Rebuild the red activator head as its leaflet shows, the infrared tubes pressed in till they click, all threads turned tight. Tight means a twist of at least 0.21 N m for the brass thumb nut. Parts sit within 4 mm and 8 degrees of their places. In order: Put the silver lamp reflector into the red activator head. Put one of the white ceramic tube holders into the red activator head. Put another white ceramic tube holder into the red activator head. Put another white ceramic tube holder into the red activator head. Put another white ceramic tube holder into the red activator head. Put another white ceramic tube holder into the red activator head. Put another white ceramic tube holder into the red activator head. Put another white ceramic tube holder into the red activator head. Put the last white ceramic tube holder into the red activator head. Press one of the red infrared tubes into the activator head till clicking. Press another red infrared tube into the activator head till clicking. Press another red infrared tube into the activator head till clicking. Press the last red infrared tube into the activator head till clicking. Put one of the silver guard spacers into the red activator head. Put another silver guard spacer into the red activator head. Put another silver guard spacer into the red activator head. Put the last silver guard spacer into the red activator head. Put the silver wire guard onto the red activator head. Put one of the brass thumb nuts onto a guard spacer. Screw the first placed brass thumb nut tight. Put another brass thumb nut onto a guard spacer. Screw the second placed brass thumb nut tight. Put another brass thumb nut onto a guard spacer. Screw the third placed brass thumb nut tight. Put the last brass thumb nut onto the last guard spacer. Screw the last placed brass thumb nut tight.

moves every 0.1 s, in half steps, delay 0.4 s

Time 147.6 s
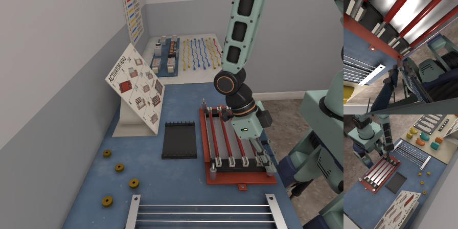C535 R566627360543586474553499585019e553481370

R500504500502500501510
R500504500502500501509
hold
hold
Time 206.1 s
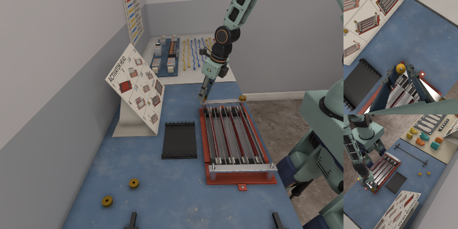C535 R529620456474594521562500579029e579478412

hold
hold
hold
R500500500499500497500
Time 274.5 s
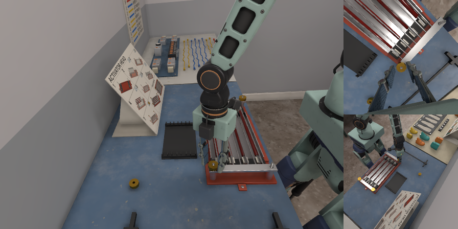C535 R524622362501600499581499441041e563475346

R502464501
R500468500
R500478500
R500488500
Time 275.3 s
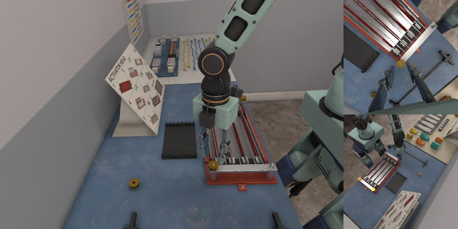C535 R524612361501600499581499441040e571470346

B500497500
B500492500
B500486500
B500481500
B500476500
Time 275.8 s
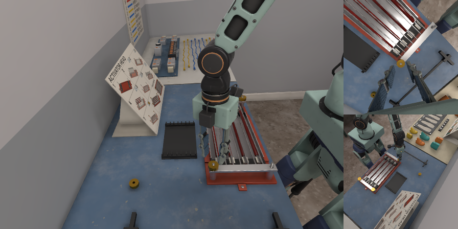C535 R524612362501600499581499441040e571470346

B500472500
B501469499
B501467499
B500465499
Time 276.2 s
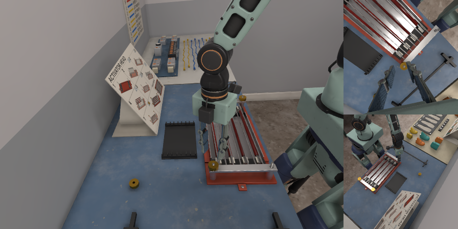C535 R524612367501600500581499441040e571470351

B500464500
B500465500
B500466499
B500467499
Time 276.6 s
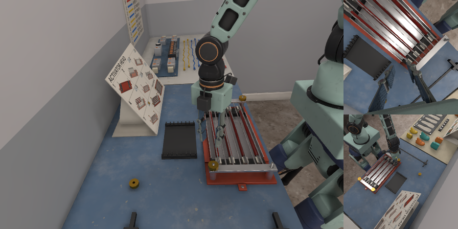C535 R524612382501600500581499441040e572470369

B501470500
B501475500
B500478500
B500483499
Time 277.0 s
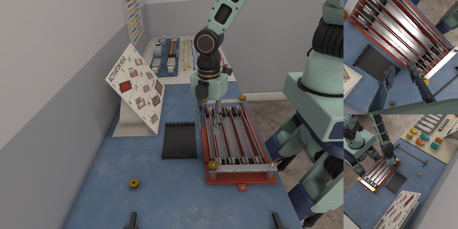C535 R525612398501600499581499441040e572470384

B500488499
B500494500
hold
hold
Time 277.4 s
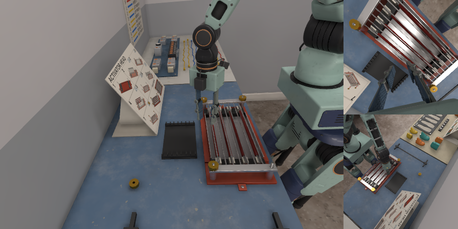C535 R525612409501600499581499441040e572470394

hold
hold
hold
R495486496500498500500
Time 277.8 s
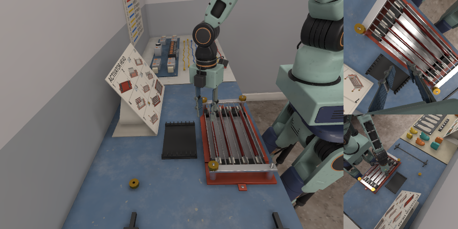C535 R525612411501600499581499441040e572470396

R487474489500494500500
R466476472500482500500
R448486456500472500500
R436494445500468500500
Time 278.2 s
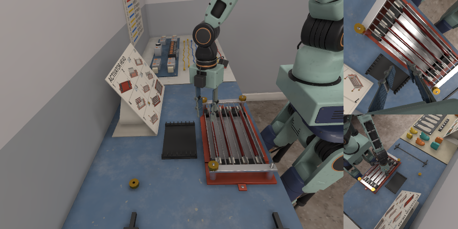C535 R525611411501600499581499441040e573470395

R433498442500464500500
R429500440499464502500
R428500442499464502500
R430500443499464502500
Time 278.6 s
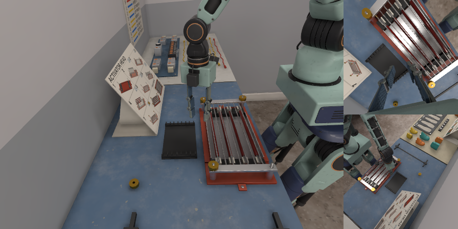C535 R516607404501600500589499454040e573471393

R431500441497464501500
R431500441497464501500
R428500442499464502500
R429502440499464502500
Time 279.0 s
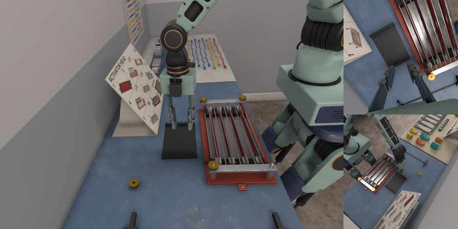C535 R501607391501600500598499480040e566477388

R429502440499464502500
R430502443499464502500
R429506440499464502500
R435528447499466502500
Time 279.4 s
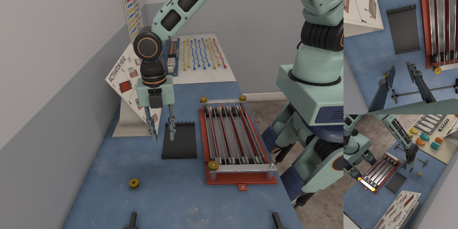C535 R483607376501600500599499511040e555488383

R442552452497470501500
R459572467497480501500
R477578482499488504500
R490566492499494504500
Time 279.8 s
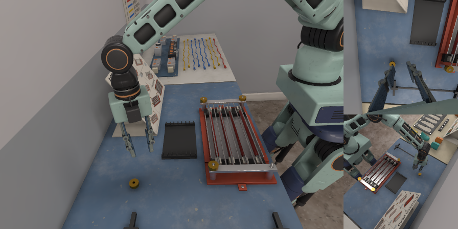C535 R468610364501600501593499537040e545501380

R497546497
R498524499
hold
hold
